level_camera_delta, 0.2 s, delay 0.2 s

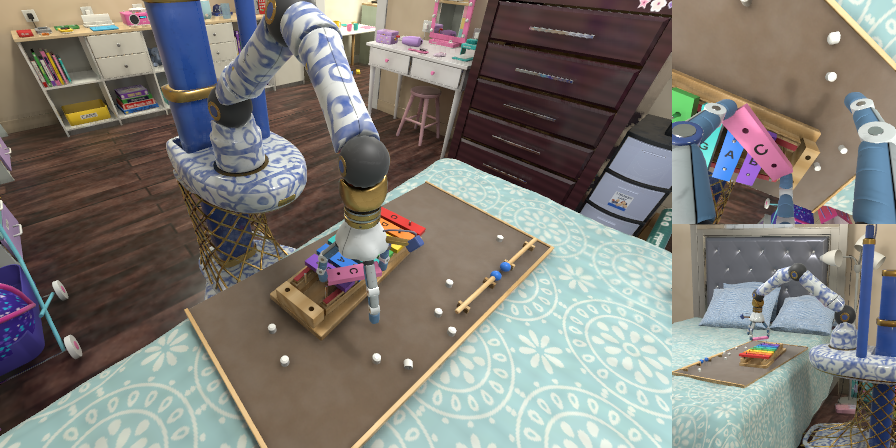R 53 479 404, 4 100 -5, -72 -1 -69, 130, tips 0 -66 147, 70 41 147, -61 39 145. Base. Camera 597, 1 64 77, 100 -1 0

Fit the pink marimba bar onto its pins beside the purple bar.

R462499503501545501485t500510501i500499500m509488502 B500500500
